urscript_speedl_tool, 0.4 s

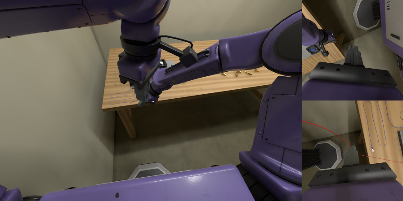R -57 469 335, -53 85 -2, -14 -7 99, 0. L -25 222 190, -5 100 -2, -44 -4 -90, 3. Camera 537, 0 79 61, 100 0 0

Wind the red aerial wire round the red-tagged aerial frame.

speedl(in_tool([-0.090, -0.021, -0.004, -0.05, -0.05, 0.23]), a=5) # right
rq_move(255) # right
speedl(in_tool([0.045, -0.021, 0.034, 0.02, 0.05, -0.06]), a=5) # left
rq_move(254) # left
